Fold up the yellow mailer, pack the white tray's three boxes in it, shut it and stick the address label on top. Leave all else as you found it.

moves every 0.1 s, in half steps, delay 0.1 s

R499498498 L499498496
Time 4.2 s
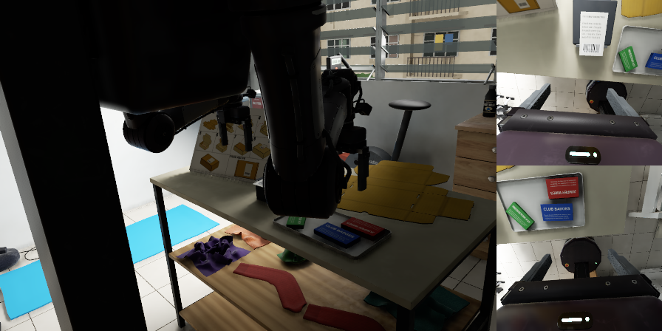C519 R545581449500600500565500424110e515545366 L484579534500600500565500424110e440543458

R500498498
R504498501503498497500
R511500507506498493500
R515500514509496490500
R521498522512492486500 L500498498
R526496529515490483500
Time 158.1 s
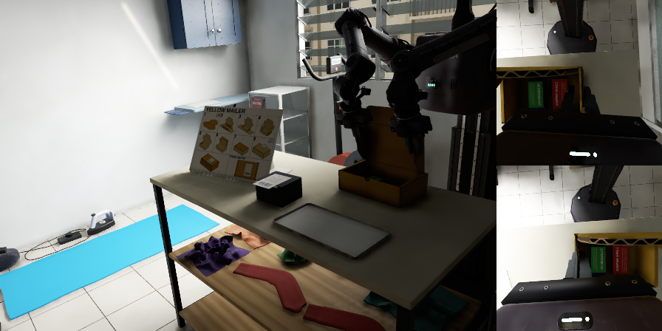C519 R592595573529593524566499425002e597494622 L624595532531593521553501415025e669496496

L500494500500498500504
L496464491498486500500e511484505
L493434478499470498509e527472501
L498420467497454497500e542478488
R504500501 L507424463497440495507e554490474
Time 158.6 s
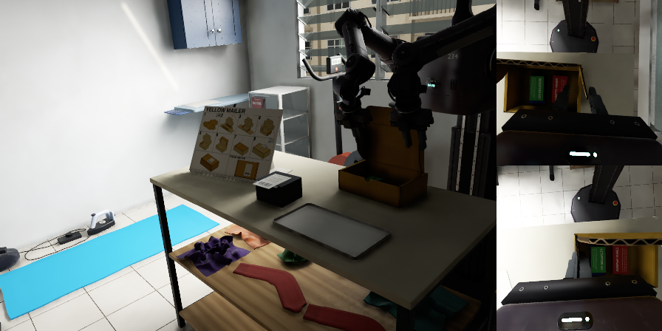C519 R592595573529593525566499425002e597494622 L623587529529593523562500422038e673493496

L523450475510434492500
L538478489524434494506
L546494497532436496500
L548500500536436497506
L545500501536436497500
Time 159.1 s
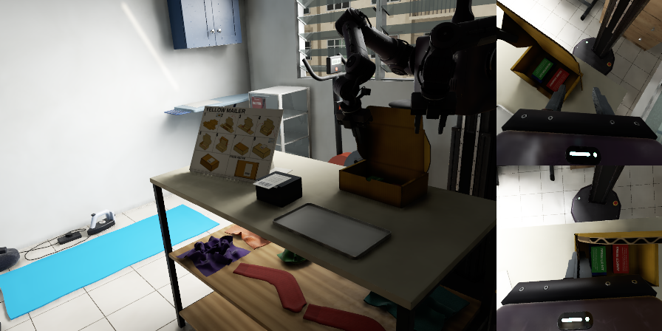C519 R592595573529592525567499425002e597494622 L629576523512586550596503472051e697502481

L543498501538436497505
L542498498538438497500
L542498496536438497506
L541500494536436497500
L536502495539440500500e626604573
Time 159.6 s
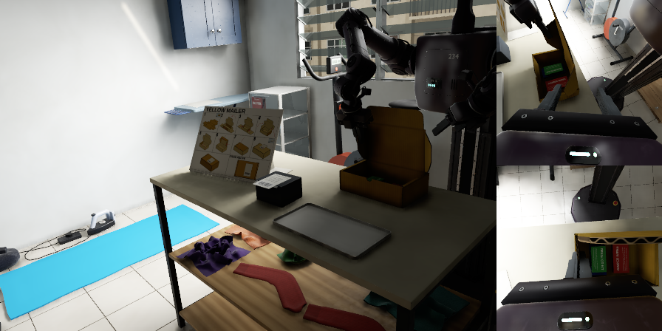C519 R592595573529593525567499425002e597494622 L641576522475563573594499533068e737529478

L526518504548456512500e601584575
L509534515555474528500e567542560
L500542516553484534500e534502529
L496542516548490537500
L501532511534494527500
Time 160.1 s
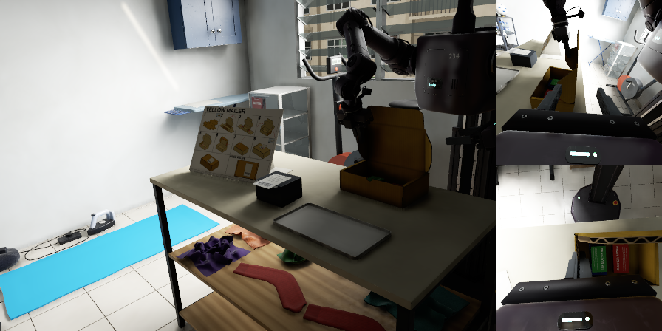C519 R593595573529593525567499425002e597495622 L646584524440514579578487561068e760546494

L503514505514498512500
hold
hold
hold
hold
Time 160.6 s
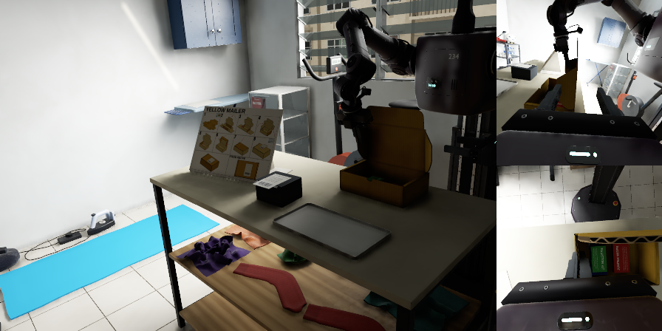C519 R592595573529593525567499425002e597494622 L646587524438500579578488561068e760546493

L493502519500498500500e489480487
L483506533500496500500e476468473
L478506538500496500500e467466467
L475504535500496502500e459474467
L472502530
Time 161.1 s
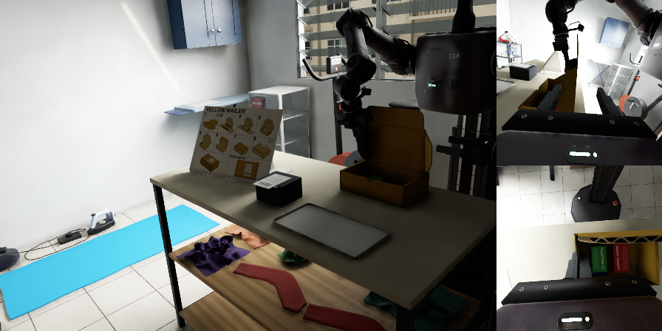C519 R592595573529593525567499425002e597494622 L642588531436500577576488563068e755541488

L468500529
L468500529
L469498531500500500497
L473498534e450494479
L474498537e457502481
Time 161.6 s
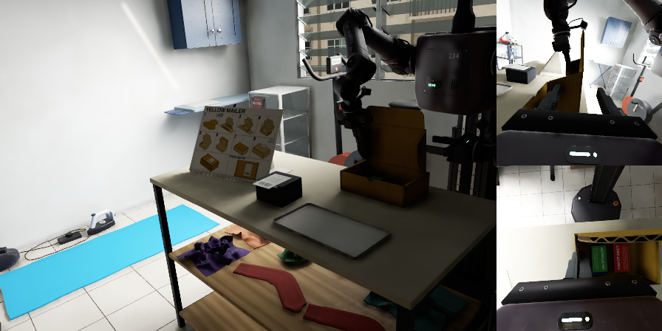C519 R592595573529592525567499426002e597494622 L633589538436500577576488564068e741536479

L476498539500500500482
L478498538498500500460
L486498523498500500465
L493498511500500500460e492508498
L495498503500500500490
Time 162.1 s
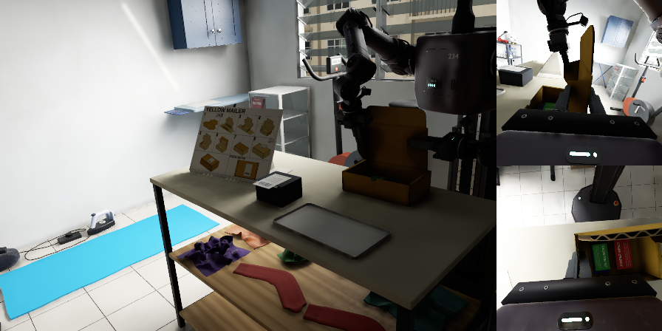C519 R592595573528592525567500426002e597494622 L628589546435500576576488564025e731537476

L498500501500500500491
hold
L499500504500502500495
hold
L501500504
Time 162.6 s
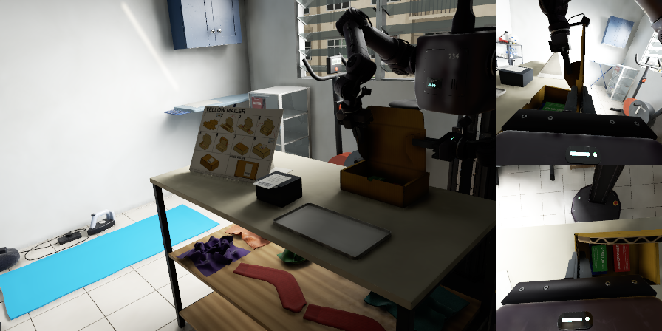C519 R592595573529593525567499426002e597494622 L627589545435500576576488564007e731538476

hold
hold
R501500502498500500523
hold
hold
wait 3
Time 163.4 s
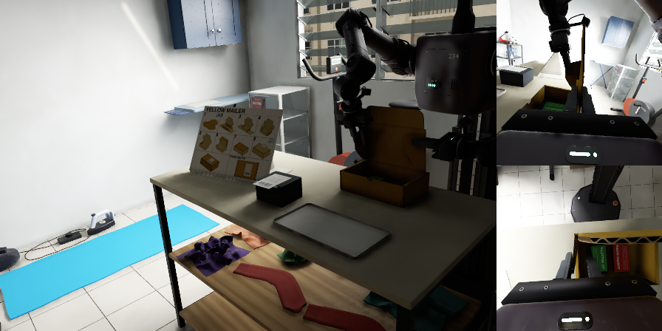C519 R592595573529593524567499426025e597494622 L627589545435500576575488564007e731538476

R494484500501506502500
R482458498503520503500
R474438496504528501500
R472434495504530501500
R474452506492522500493e503482530
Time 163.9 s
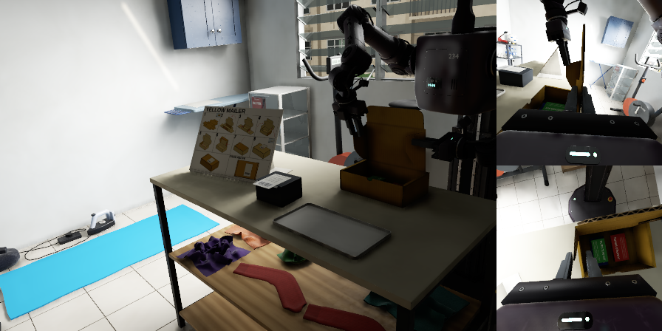C519 R588585572531592522554501416025e598492623 L627589546435500576576488564007e731538476

R479480526468508496500e474494603
R483496541450498494485
R483498543442496494500
R485496542438496493486e479566666
R486494540438494493500e493586657
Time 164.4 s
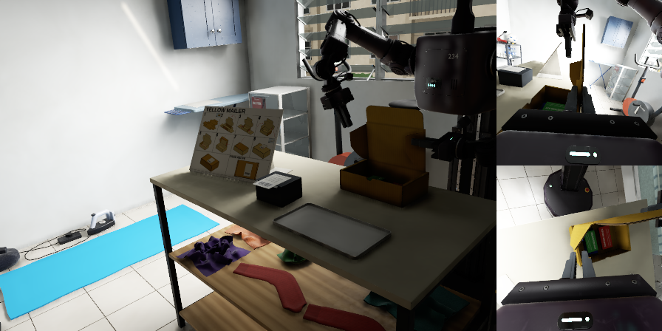C519 R582581580537592484550466420004e593493653 L627589546436500577576488564007e731538476

R486506538446496495495e507588628
R494534532458498496500e510582589
R507554512472498497500e504566549
R525554482e492538506
R539540458498500500500e484514482
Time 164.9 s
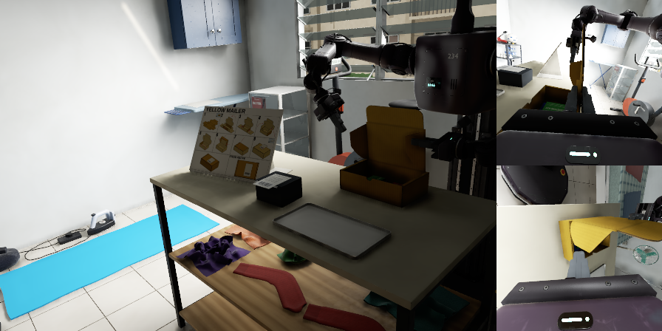C519 R581589586541577451550436441000e594515684 L627589546436500577576488564007e731538476

R539518452
R536504457
R535500459
R529498466
R517500482
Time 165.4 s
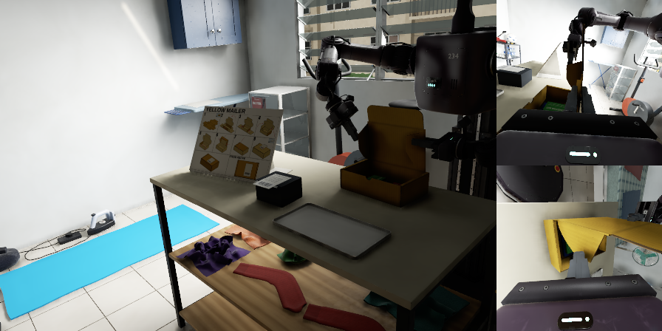C519 R591593574541577451550436441000e590517678 L627589546436500577576487563007e730538476

hold
hold
hold
hold
R503504505498506500500 L495502497503500495500
R504508509498512500500 L489506493509500488500e492510498
